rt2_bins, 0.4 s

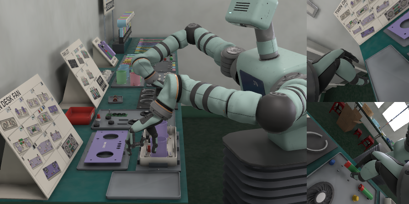R 344 -427 59, 1 0 -100, -97 23 -1, 6, tips 13 27 105, 13 54 105, 6 36 56. L 569 218 132, 0 0 -100, -100 0 0, 36, tips 13 -6 104, 13 -73 105, 5 -36 62. Base. Camera 781 1331 618, -21 -93 -29, -98 22 -1

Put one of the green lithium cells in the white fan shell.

0 140 161 174 121 120 202 255 128 128 128 128 128 128 128 128 128 128 128 128 128 128 128 140 128 128 128 128 128 128 128 128 128 128 128 128
